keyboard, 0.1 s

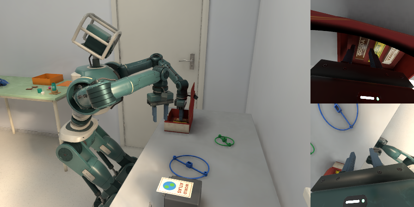R 20 423 972, 0 100 0, -92 0 -39, 43. L 162 579 1346, 1 100 -1, -26 0 -97, 42. Base. Camera 611, 0 34 94, 100 1 0

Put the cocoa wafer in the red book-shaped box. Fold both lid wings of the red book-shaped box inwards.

R> r12 L> r12
